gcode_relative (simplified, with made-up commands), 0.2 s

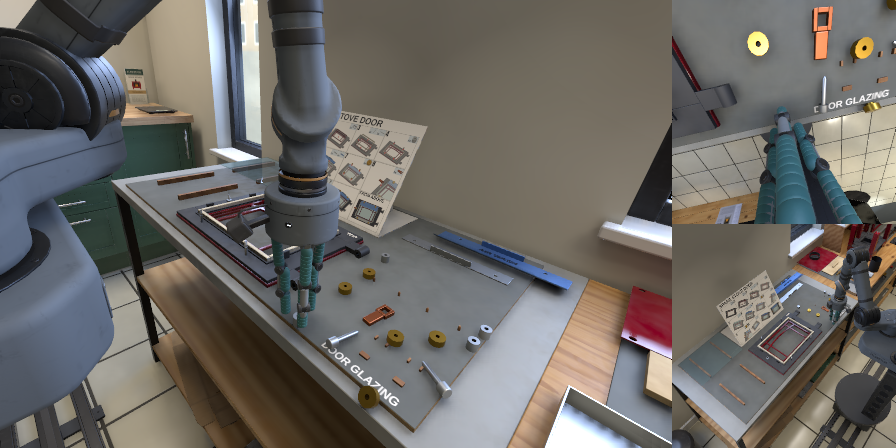R 395 -25 41, 0 0 -100, 50 -87 0, 31. Base. Camera 125 -335 385, 67 61 -43, 70 -72 7

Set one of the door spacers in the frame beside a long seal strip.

G91 G1 X-0.2 Y0.7 Z-7.3 A0.1 B0.1 C0.0 S30.9
